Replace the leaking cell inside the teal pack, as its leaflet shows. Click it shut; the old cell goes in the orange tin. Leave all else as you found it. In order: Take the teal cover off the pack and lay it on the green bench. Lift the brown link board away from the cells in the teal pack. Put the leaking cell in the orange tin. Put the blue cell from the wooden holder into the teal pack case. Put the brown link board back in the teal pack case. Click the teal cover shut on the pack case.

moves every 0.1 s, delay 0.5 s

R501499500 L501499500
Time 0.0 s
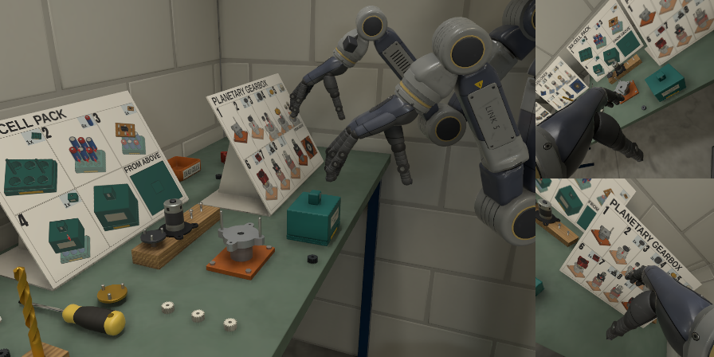C520 R532559523500600500406500534096t515488623i521606624m504606625r487607622l472604602e607565520 L542564427500600500594500466096t515512623i521394624m504394625r487393622l472396602e602579421

hold
Li501500500r500511501l500502501
Li502500500m501500500r500542494l502524507
Li502500500m502500500r502563467l506554496
Lr503550448l507561468
Lr502523457l505538455
Ll501511465
Ll500500486
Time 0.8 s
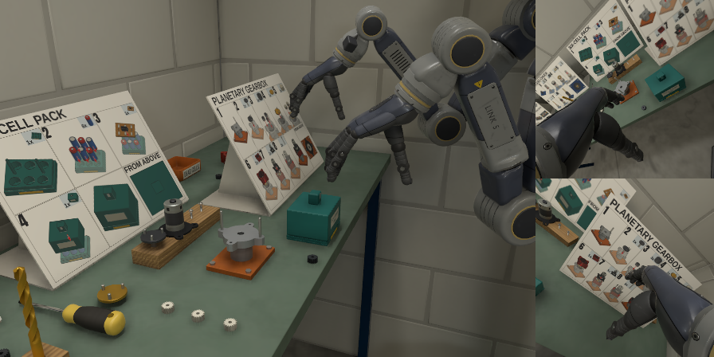C520 R532559523500600500406500534096t515488623i521606624m504606625r487607622l472604602e607565520 L542564427500600500594500466096t515512623i522395624m504394625r487401622l472398603e602579421

Lr500500498l501500497
Rm500498500 Lr500500498l501500498
Ri498500500m500481499r500489501l500498501 Lr500500498
Ri496500500m500456485r500458494l502476507 Lr500500498
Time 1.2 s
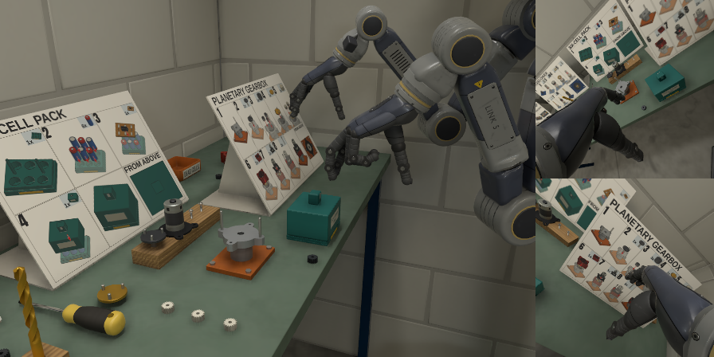C520 R532559523500600500406500534096t515488623i521606624m504606625r487607622l472604602e607565520 L542564427500600500594500466096t515512623i523394624m506394625r490460572l479463570e602579421

Ri495500500m502445462r502437467l506446496 Ll500500499
Rm502459456r503450448l507439468
Ri498500500m502483469l505462455 Lr500499499l500499499
Rl501489465
Rm500499494l500500486 Lr500499499
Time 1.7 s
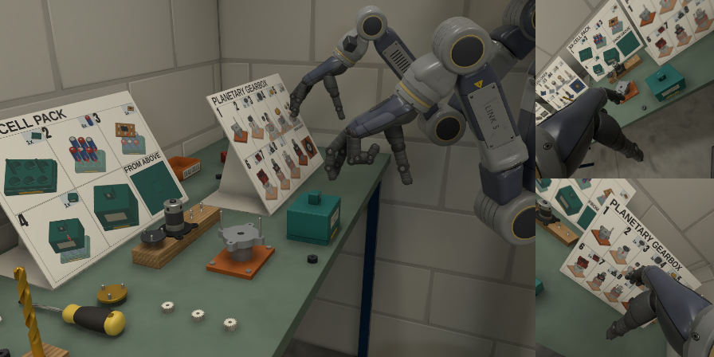C520 R532559523500600500406500534096t515488623i520606624m504594625r487599622l472602603e607565520 L542564427500600500594500466096t515512623i523394624m506394625r490461568l479462561e602579421

Rm500500496r500500495l501500495 Lt500499500i501502501m500501500
R503504496497500501500l501501496 L499502506501500500500t500491501i500512501m500509500
R505510489494500502500r500501497l500501497 L495505515503501499500t500488501i500514501m500512500
R507516481490500504500 L491509524504501498500t500486501i500511500m500512500
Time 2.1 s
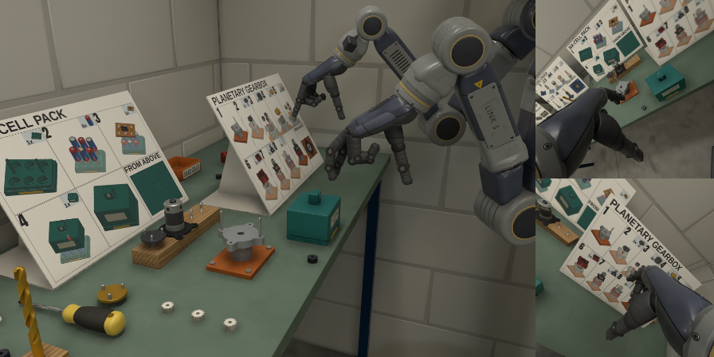C520 R532559523500600500406500534071t515488623i516604624m506544581r490540575l479538577e607565520 L542564427500600500594500466096t515512623i523394624m506394625r490461567l479462560e602579421

R509521475486500505500 L487511532506502498500t500489500i500510499m500512500
R510525471483499506500 L485513537507502498500t500491500i500511500m500512500
R510526470482499506500 L483514539508502498500t500489500i500512500m500512500
R510526470483500506500 L484514537508502498500t500489500i500505500m500510500
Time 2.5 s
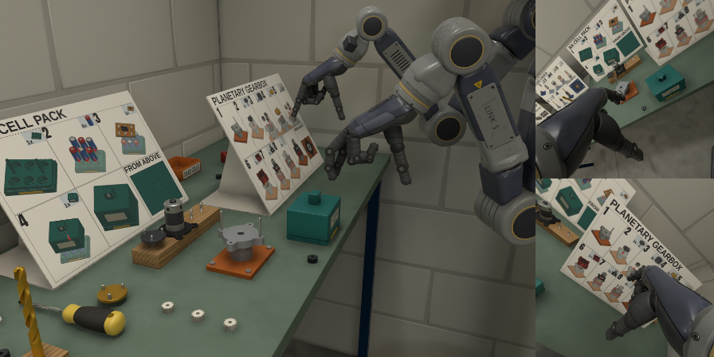C520 R532559522500600498406500534072t515488623i515606624m506544575r490540567l479538561e608566520 L542564428500600501594500466096t515510623i524399626m506396625r490460566l479461560e602579422

R509524472484500506500 L485512535507502499500t500496500i500504500m500505500
R508520477487500505500 L488509528505501499500t500497500m500503500
R506514484491500503500 L492507520504500499500t500497500i500503500m500502500r500500499l500500499
R504508491495500502500 L496504511503500500500t501483498i500508499m500509498r500500497l500500498
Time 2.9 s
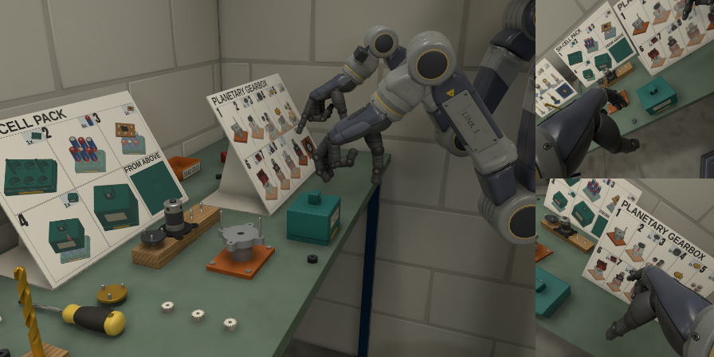C520 R535570509492597475405500533072t515488623i515606624m506544575r490541566l479539559e623575517 L536570443505599510593499463062t515493624i523417625m506415625r490460566l479461560e603579423

R502503497498500501500 L499501504t500495499i500503499m500503499r500500499l500500499
Lt500503500i500498500m501498500r500500501l500500501
hold
Lm500497501
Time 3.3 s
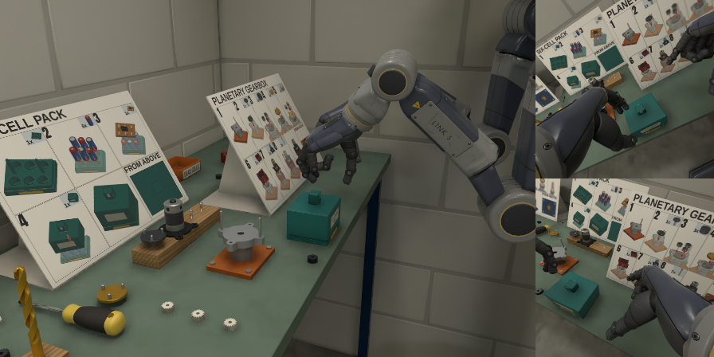C520 R538579497485589457406500533072t515488623i515606624m506544575r490541566l479539559e635578517 L530575456508598518592499461048t515486624i523422625m506422625r490460566l479461560e602579424

hold
hold
hold
hold
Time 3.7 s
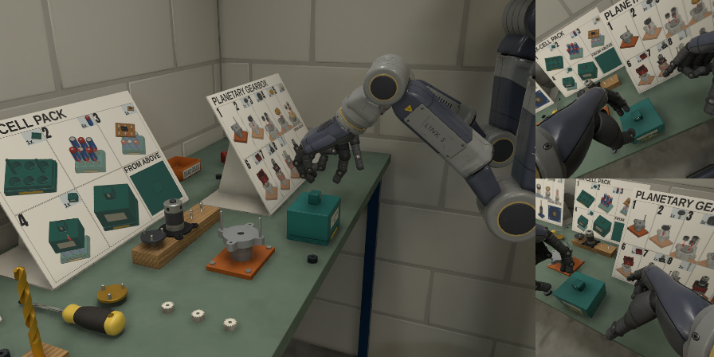C520 R538581495483587453406500533072t515488623i515606624m506544575r490541566l479539559e638579517 L529576460509597521592500461040t515480624i523425625m506425625r490460566l478461559e602579424

R502499500 L502499500
hold
L502499500
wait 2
R498507494497501501500 L496502507t500496500i500504500m500505500
R495516488493502502500 L491506515500501500500t501489499i500505500m500505499r500500499l501500499
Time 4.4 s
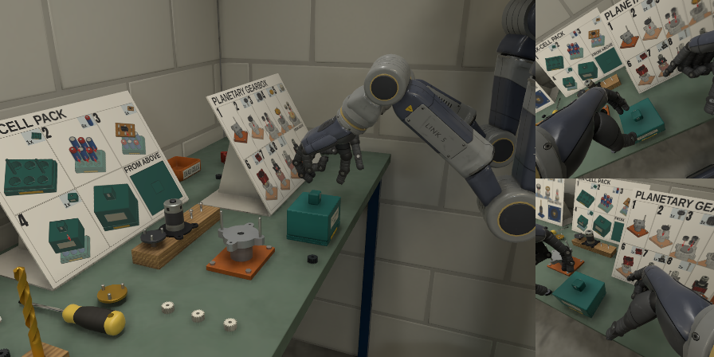C520 R538581495483587453406500533072t515488623i515606624m506544575r490541566l479539559e638579517 L529576460509597521592500461045t515483624i523423625m506423625r490460566l478461560e602579424

R492524483491503503500 L491514516t500497500i500502500m500503500r500500499l501500500
R490528480489504504500 L493520512t500490498i500505499m500505498l501500499
R491527480489504505500 L497521506t499503500i500501500m500500501r500500501l500501500
R493525483491503504500 L500518502l500501500
R496521488495502502500 L502515500t500505501i500498501m500498501l500500501
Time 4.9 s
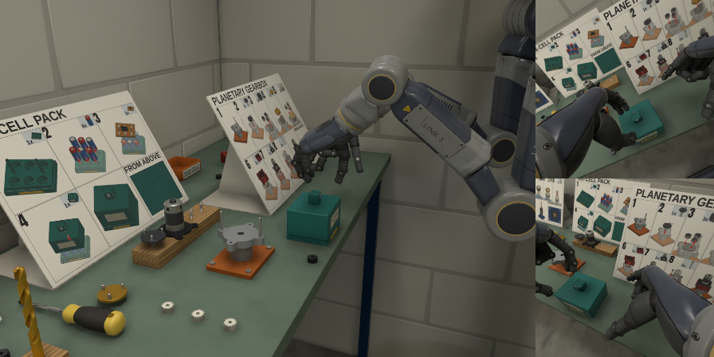C520 R537583493482585450406500534072t515488623i515606624m506544575r490541566l479539559e639579517 L528577462509597521592500461041t515481624i523425625m506426625r490460566l478461560e602579424

R498517493 L501512500t500502501
R499509497 L501507500
hold
R501499500 Lr500500499
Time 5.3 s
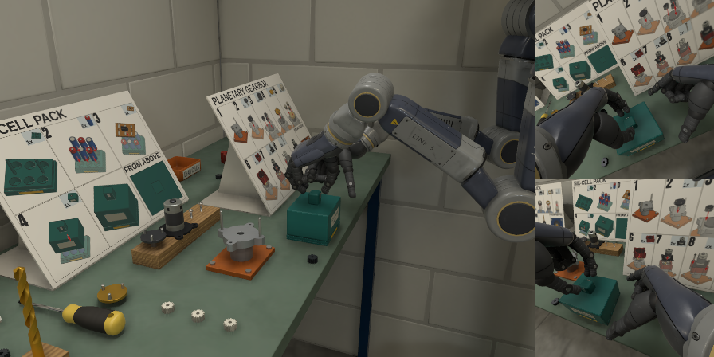C520 R533595484475575439408500538072t515488623i515606624m506544575r490541566l479539559e644580517 L525585466509597520592500460031t515475623i523429625m506429625r490460566l479461559e603579424

hold
Lm500498501
hold
hold
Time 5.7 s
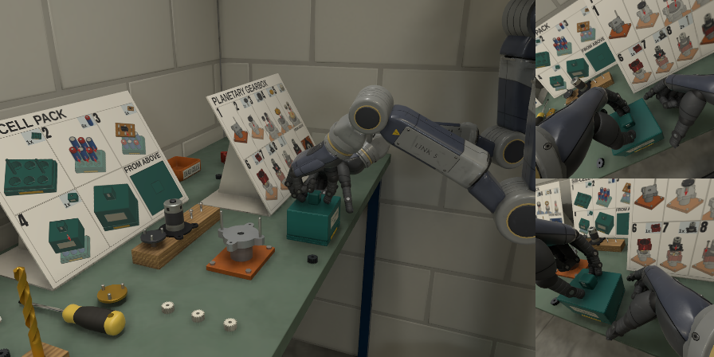C520 R531601482473573437408500540072t515488623i515606624m506544575r490541566l479539559e645580517 L525589466508597521592501460036t515479624i523427626m506429625r490460567l479461560e607579423

Lt500494500i500506500m500503501
Lm500504501
Lt500495500i500506500
Lt500495500i500506500m500505500
Lt500495500i500506500m500505500
Lt500495500i500506500m500505500
Lt500501500i500502500m500505500
Li500501499m500505500
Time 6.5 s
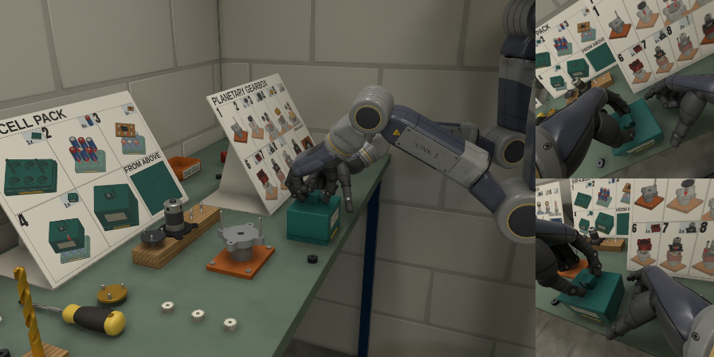C520 R531601482473573437408500540072t515488623i515606624m506544575r490541566l479539559e645580517 L524589466508597521592501460029t515475625i523432626m506430625r490460566l479461560e607579423

Lm500505500
Lm500505500
Lm500505500
Lm500506500
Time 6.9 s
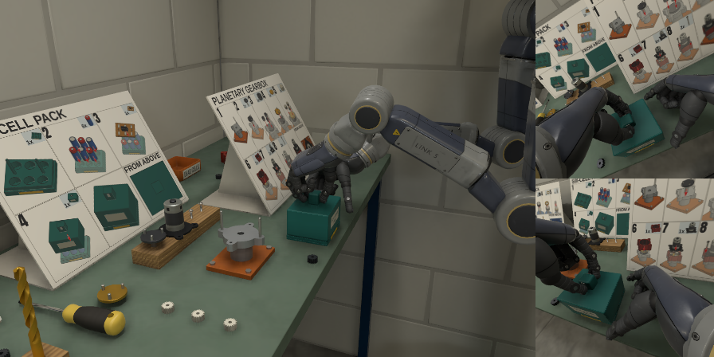C520 R531601482473573437408500540072t515488623i515606624m506544575r490541566l479539559e645580517 L524589466508598521592501460021t515471625i524437626m506433625r490460566l479461560e607579423

Lt501492498i499503499m499503499l500500499
Lt502480494i499509497m499508496r500500498l500500498
Lt503470489i498514495m499513493r500500497l501500497
Lt503469488i498516495m499515493r500500497
Li497516494r500500497l501499497
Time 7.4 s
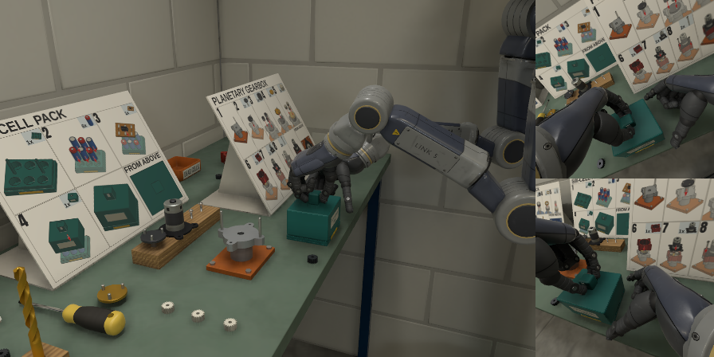C520 R531601482473573437408500540072t515488623i515606624m506544575r490541566l479539559e645580517 L524589466508598521592501460021t515473625i524437626m507438626r490460566l479461560e607579423

Lt503471488r500500497
L502500498501500499500r500500497l500500498
L501497497503500498500r500500497l500500498
L500494495504500497500
L499492495505500498500r500499497l500499498
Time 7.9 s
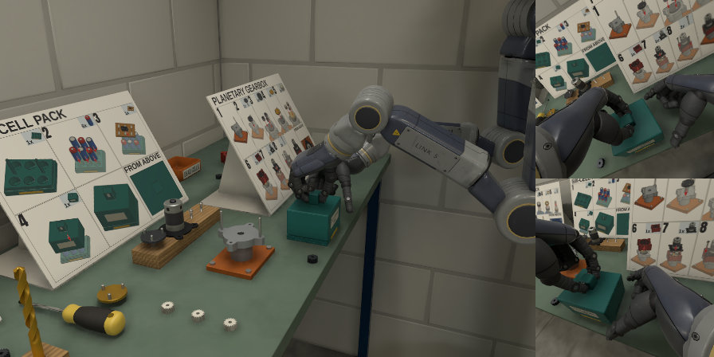C520 R531601482473573437408500540072t515488623i515606624m506544575r490541566l479539559e645580517 L524589466508597521592501460016t515469624i524438625m507438625r490460563l479461557e607579423

L499492497504500499500
hold
L501495500r500499499l500499498
hold
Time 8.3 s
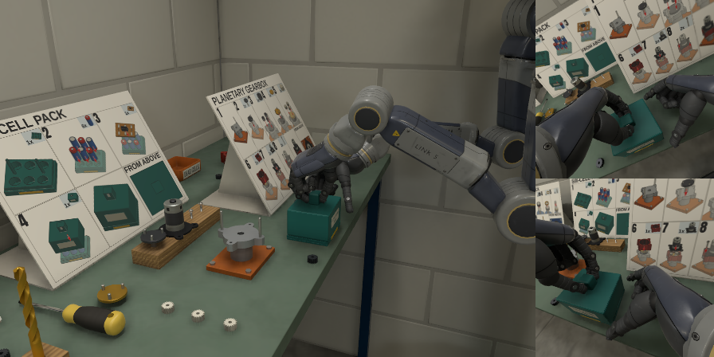C520 R531601482473573437408500540072t515488623i515606624m506544575r490541566l479539559e645580517 L525589466510597523592500460016t515469624i523438625m506438625r490460560l479460554e606579423

hold
Lr499499499
hold
hold
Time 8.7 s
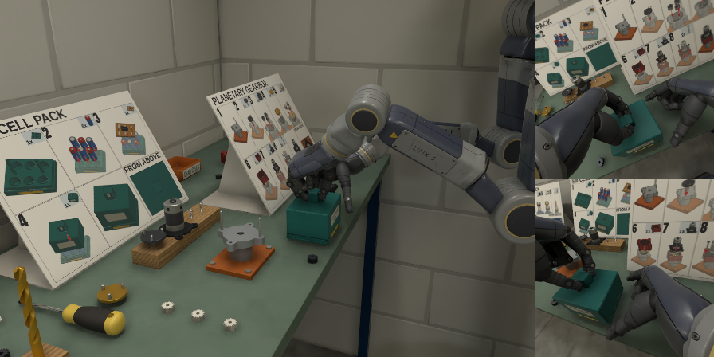C520 R531601482473573437408500540072t515488623i515606624m506544575r490541566l479539559e645580517 L524587465512595528592500460016t515469624i523438625m506438625r490459557l478459552e605579423

hold
hold
hold
L502499500
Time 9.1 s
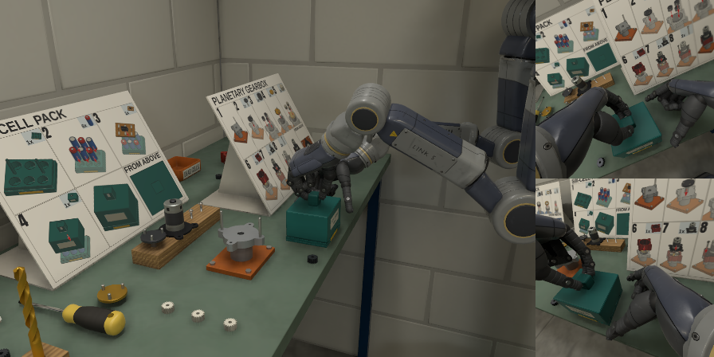C520 R531601482473573437408500540072t515488623i515606624m506544575r490541566l479539559e646580517 L524586465512595528592500460016t515469624i523438625m506438625r490458556l478459551e605579423

hold
hold
L501497500
L501495500
L501493500
L501492500
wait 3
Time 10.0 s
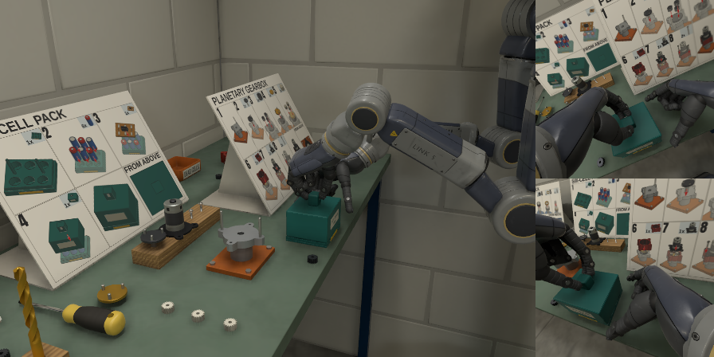C520 R531601482473573437408500540072t515488623i515606624m506544575r490541566l479539559e645580517 L524586465512595527592500460016t515469624i523438625m506438625r490458556l478458551e605579423

hold
hold
hold
hold
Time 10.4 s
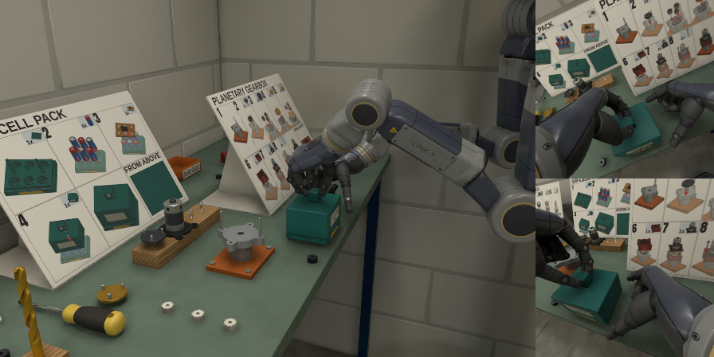C520 R531601482473573437408500540072t515488623i515606624m506544575r490541566l479539559e646580517 L524585465512595527592500460016t515469624i523438625m506438625r490458556l478458551e604579424

hold
hold
L501497500
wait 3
R500504495
R498508490500501501500
R498508489
R498508491500501500500
R498507492500501500500
R499506494
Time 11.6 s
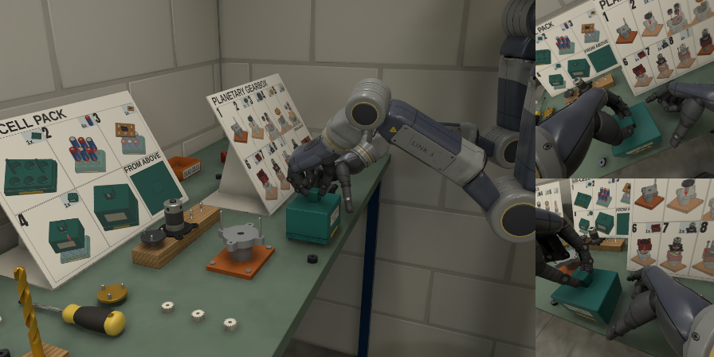C520 R531601482473573437408500540072t515488623i515606624m506544575r490541566l479539559e646580517 L524584465512595527592500460016t515469624i523438625m506438625r490458556l478458551e604579424

R500503497
hold
Lt502471488m499514494r500499500
hold
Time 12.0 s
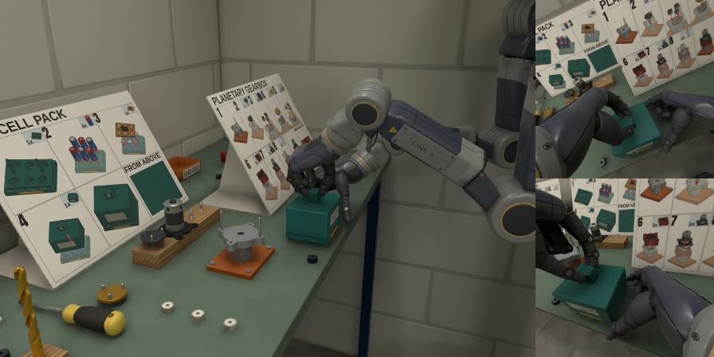C520 R530605477472573438409500541072t515488623i515606624m506544575r490541566l479539559e644580517 L524585464512595528592500460016t515469624i523438625m506438625r490458556l478458551e604579424

Rt500504501i500496501
hold
Rt500504501i500495501
Rt500507501i500492501
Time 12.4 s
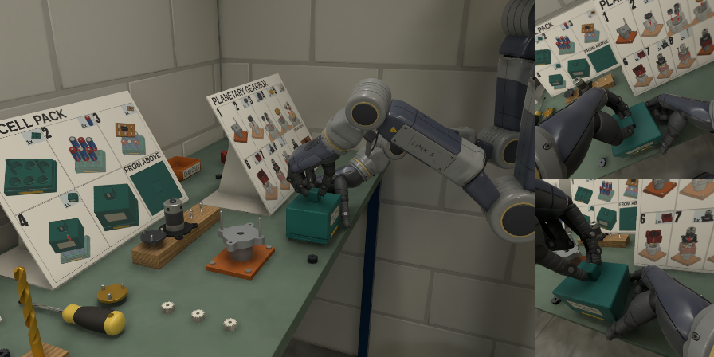C520 R529606476472573438409500541072t515488623i515606624m506544575r490541566l479539559e644580516 L524585465512595528592500460016t515469624i523438625m506438625r490458556l478458551e604579424

hold
Rt500501500i500495500
Rt500504501i500496501r500500499
Rt500515502i500487501m500500497r500500497l500501498
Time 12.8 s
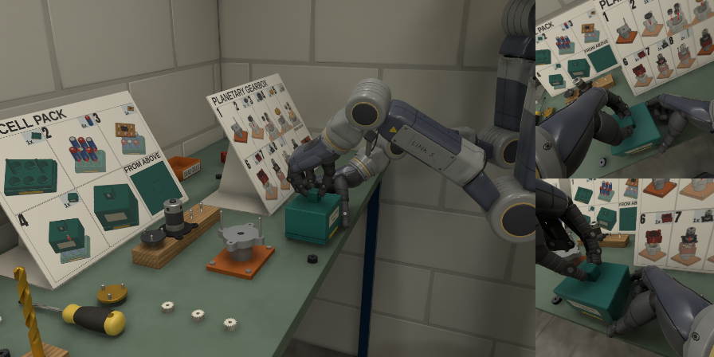C520 R529606476472573438409500541066t515491624i515602625m506544575r490541566l479539559e644580516 L524585465512595528592500460016t513469624i523438625m506438625r490457556l478458551e604579424

Rt500526502i500478501l501500497 Lt505471488
Rt501527501i501476500m500500497r500500497l501501497
Rt501527501i501475500m500500497r500500497l501501498
Rm500500497r500500497l500500498
Rm500500497r500500497l500500498
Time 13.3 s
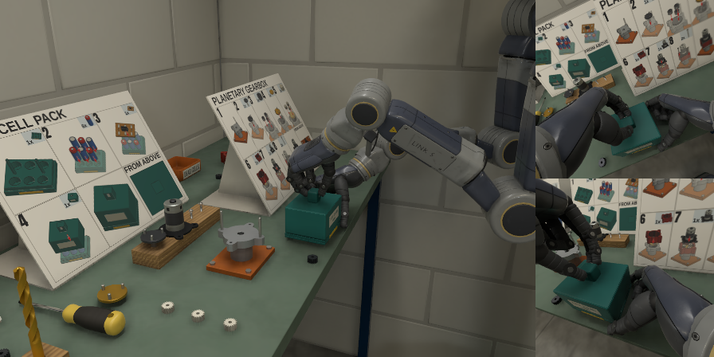C520 R529606476472573438409500541060t515494624i515595626m506544575r490541566l479539559e644580516 L524584465512595528592500460016t513469624i523438625m506438625r490457556l478458551e604579424

Rm500500497r500500497l500500498
hold
Rm500500497r500501497l500501498 L502497500
L502496500
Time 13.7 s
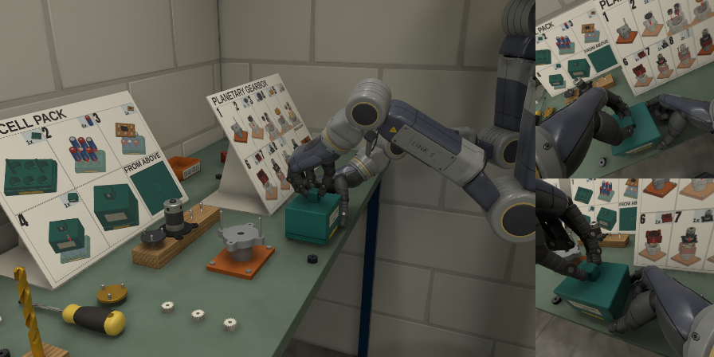C520 R529606476472573438409500541056t515498625i515593626m506544570r490541562l479540556e644580516 L524585465512595528592500460016t514469624i523438625m506438625r490457556l478458551e604579424

Rm500500497l500501498 L501494500
Rm500501498r499501499 L501493500
L501492499
L500492499
Rt500526501i501475500m500500499r500501499 L500492499
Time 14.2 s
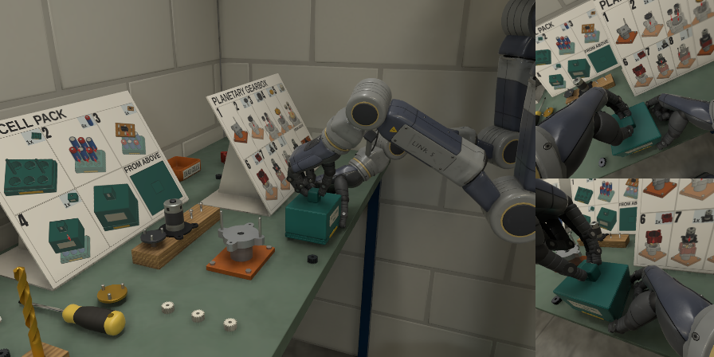C520 R529606476472573438409500541056t515498625i515593626m506544566r490541558l479541553e644580516 L524584465512595528592500460016t514469624i523438625m506438625r490457556l478458551e604579424

L501491499
L500490498
Rt498526501 L500490498
L500490498
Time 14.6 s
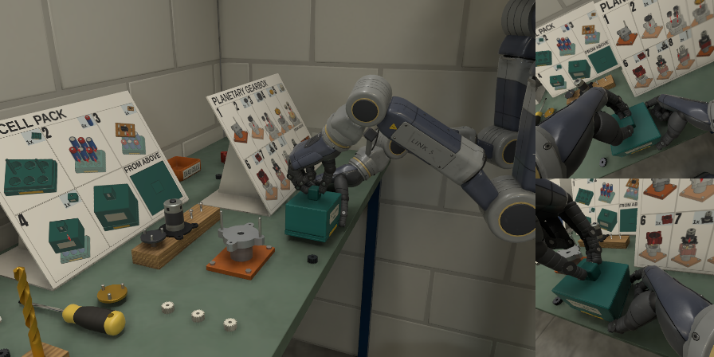C520 R529606475472573438409499541056t516498625i516593626m506545563r490542557l478541551e644580516 L524583465512595527592500460016t514469624i523438625m506438625r490457556l478458551e603579424

L499489499
L499489498
L500490498
Rt496526500
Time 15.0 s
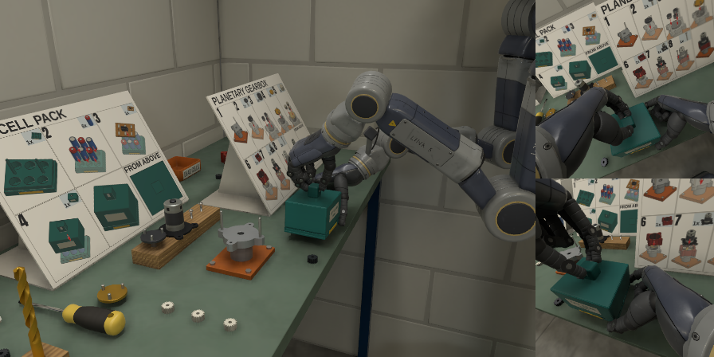C520 R529605475471572437409499541056t517498625i517593626m506545562r490543556l478541551e644580516 L524581464512595527592500460016t514469624i523438625m506438625r490457556l478458551e602578424

L501499500500500499500t503484493i499508498m500508497
L501502500
Lt500508505i502498503m500498504r500503510l501502509
Lt499507505i501500502m500499503
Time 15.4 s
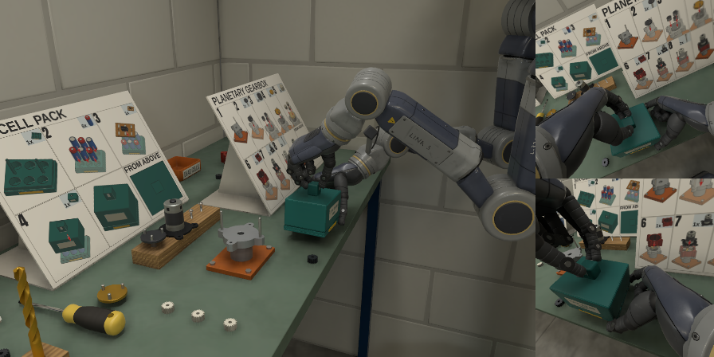C520 R529605475471573438409499541056t517498625i517593626m506545562r490543556l478541551e643580516 L524580464512595527592500460009t515465623i522443624m506439625r490457556l478458551e601578425

Lt499504503i501502501m500501502
R501499500500500500500t501525501 L501499500t499510501i500493500m500491500l500500502
Lt500517500i500484500m500482500
Lt500518500i500482500m500482500
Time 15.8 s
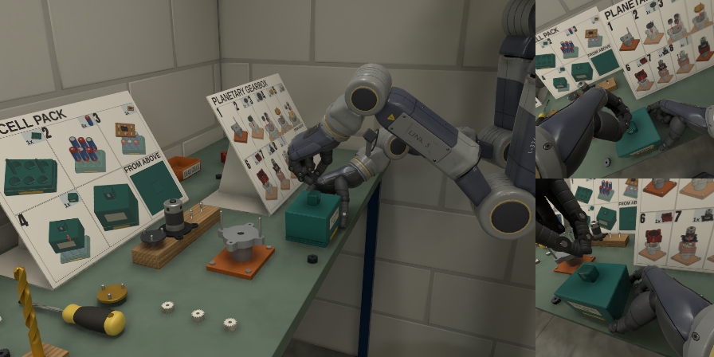C520 R529607476472573438409500541056t514498625i515593626m506545562r490543556l478541551e644580516 L524578464512595528592500460000t516453620i522446624m506448622r490457556l478459551e599578425

hold
hold
Li500499500
hold
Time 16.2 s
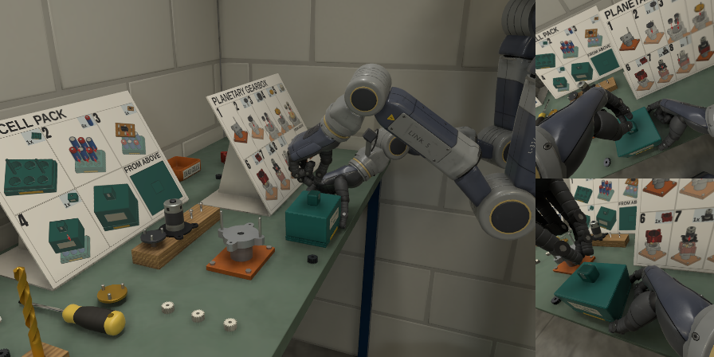C520 R529607476472573438409501541056t514498625i515593626m506545562r490543556l478541551e644580516 L523578464512595528592500460006t515463624i524443625m506443625r490460566l479461560e599578425

hold
L501502500
L501510498500502501500
L501516496500503501500
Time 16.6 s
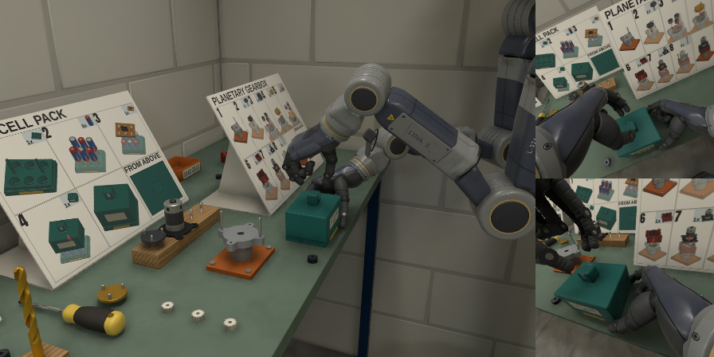C520 R529607476472573438409501541056t514498625i515593626m506545562r490543556l478541551e643580516 L523579464512595528592500460035t515478624i524428625m506428625r490460566l479461560e599578425

L501516497500502501500
Rt502525501 L501514499
L502513500
L502510501
L502505501
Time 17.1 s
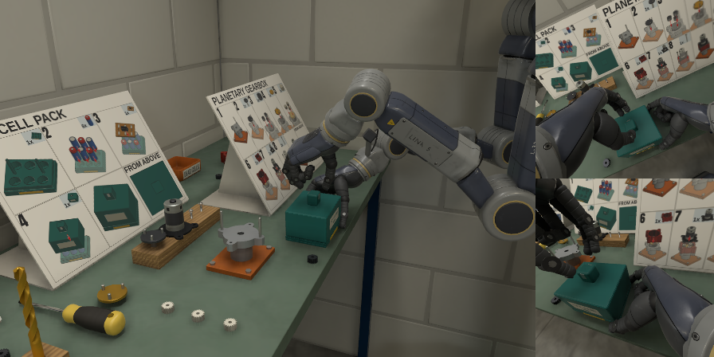C520 R529607476472573438409501541056t514498625i515593626m506545562r490543556l478541551e643580516 L523583463513595527591500458036t515479624i524428625m506428625r490460566l479461560e602579424

hold
R501499500 Lm500499501
hold
hold
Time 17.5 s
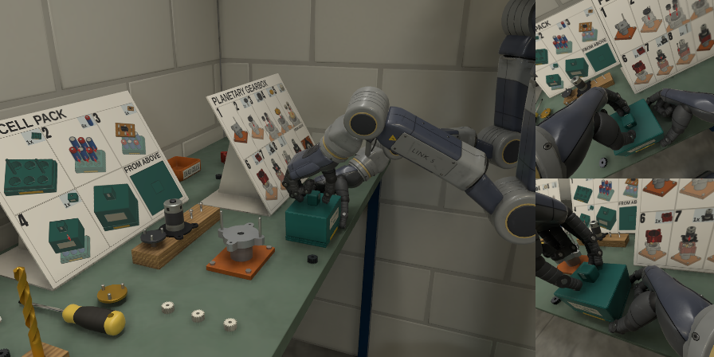C520 R529607476472573438409501541056t514498625i515593626m506545562r490543556l478541551e643580516 L523588463512595527590501457036t515479624i524428625m506428625r490460566l479461560e605579423

Lt500496500i500505500m500503501
hold
Lt500496500i500505500m500504501
Lt500496500i500505500m500505500
Li500505500
Lt500497500i500505500m500505500
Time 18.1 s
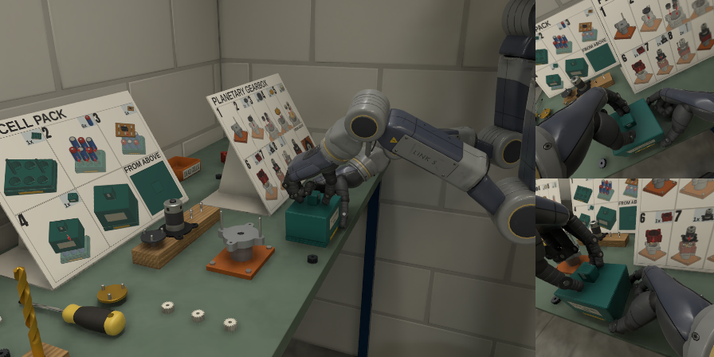C520 R529607476472573438409501541056t514498625i515593626m506545562r490543556l478541551e643580516 L523588463511595528590501457036t515479624i524428625m506428624r490460566l479461560e606579423

Lt500497500i500505500m500505500
Lt500501500i500506500
Li500500499m499505500
Lm499505500
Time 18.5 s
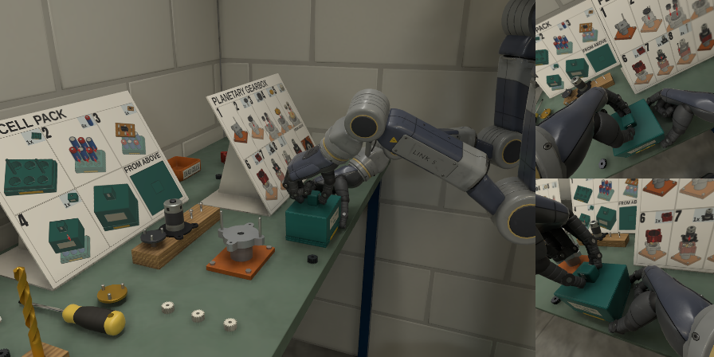C520 R529607476472573438409501541056t514498625i515593626m506545562r490543556l478541551e643580516 L523588463511595528590502457024t515473624i524436625m507431625r490460566l479461560e606579423

Lm500505500
Lm500505500
Li500499500m500505500
Lm500506500
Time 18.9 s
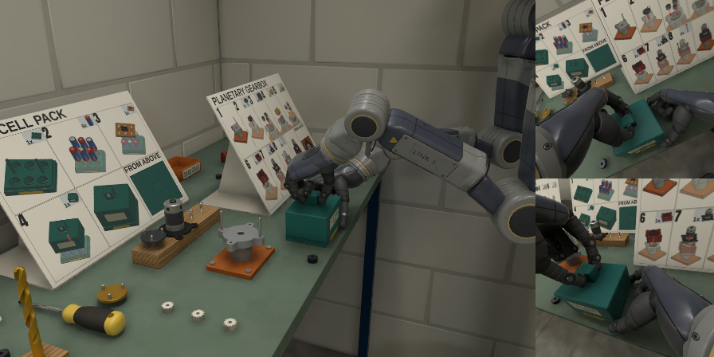C520 R529607476472573438409501541056t514498625i515593626m506545562r490543556l478541551e643580516 L523588463511595528590502457022t515474624i524438626m507434625r490460566l479461560e606579423

hold
Lt501492498i499503499m499504498
Rt503525501i501475500 Lt502481495i498508498m499509496r500499498l500500498
L503503500t503471490i498513496m498514493r500500497l501500497
Lt503471490i498513496m499515493
Lt503472489i498513495m499516492r500500497l501499497
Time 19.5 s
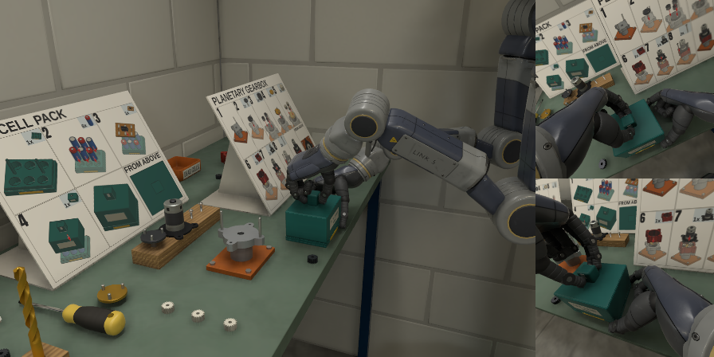C520 R529607476472573438409501541056t514498625i515593626m506545562r490543556l478541551e643580516 L523588463511595528590502457021t515474624i524436625m507439626r490460566l479461560e605579423

Lt503472489r500500497
Lm499516493l500500498
Lr500499497l500500498
hold
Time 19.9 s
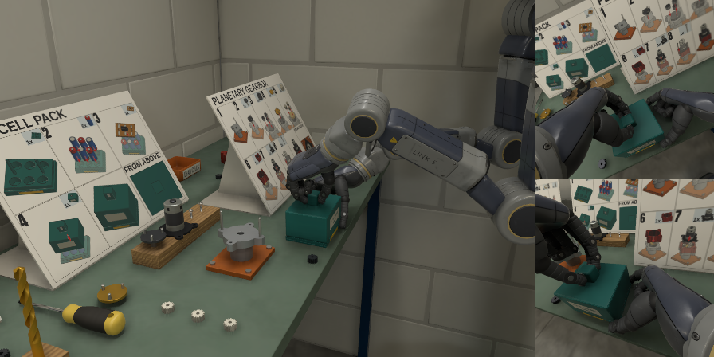C520 R529607476472573438409500541056t515498625i515593626m506545562r490543556l478541551e643580516 L523588463511595528590502457016t515470624i523439625m506439625r490460564l479461557e606579423

Li499514495r500499497l500499498
hold
hold
L502500500r500499498l500499498
L502498500
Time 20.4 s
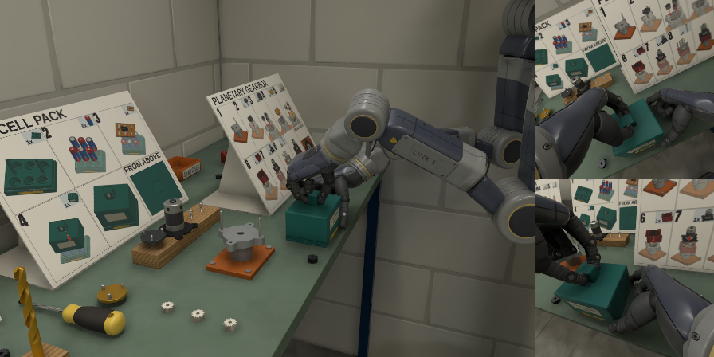C520 R529607476472573438409500541056t515498625i515593626m506545562r490543556l478541551e643580516 L523588463512595528590501457016t515470624i523439625m507439625r490460560l479460554e605579423

L502497500
L501495500
L501493500
L501493500
L501493500
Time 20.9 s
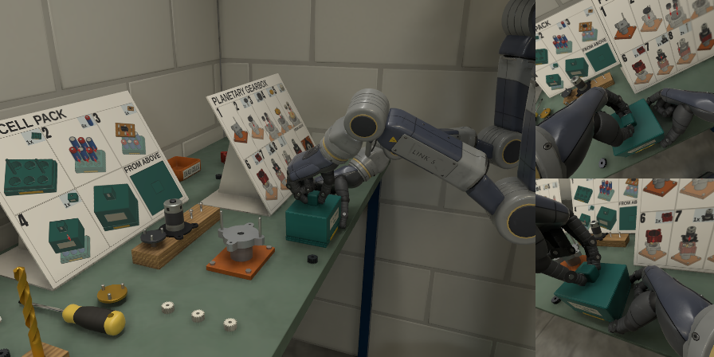C520 R529607476472573438409500541056t515498625i515593626m506545562r490543556l478541551e644580516 L523588463512595527591501458016t515470624i524439625m508439625r490458557l478459551e605579423

L501492499
L500491499
Rt500526501 L500491499
L500491499
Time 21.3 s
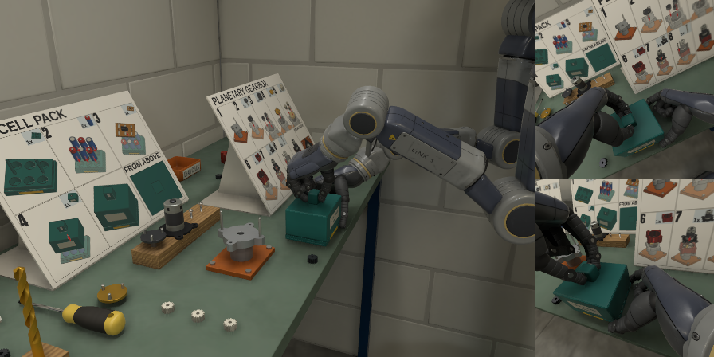C520 R529606475472573438409500541056t516498625i515593626m506545562r490543556l478541551e644580516 L523587463512595527591500457016t515470624i524439625m508439625r490458556l478458551e605579423

L500491498
L500492498
hold
Rt498526501
